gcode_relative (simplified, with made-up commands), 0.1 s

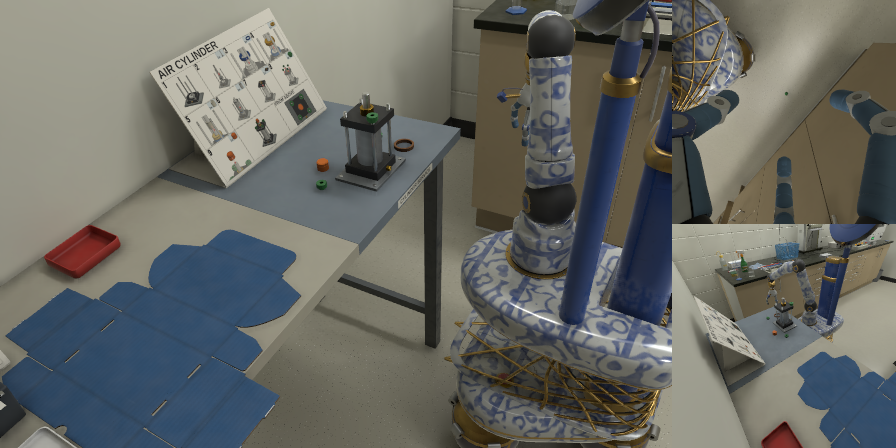R 230 -376 704, 0 0 -100, 9 -100 0, 100, tips 0 -58 147, 50 29 146, -50 29 147. Base. Camera -215 1106 1580, 49 -62 -61, -82 -56 -10

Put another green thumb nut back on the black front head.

G91 G1 X0.4 Y0.8 Z-8.1 A0.0 B0.0 C0.0 S100.5
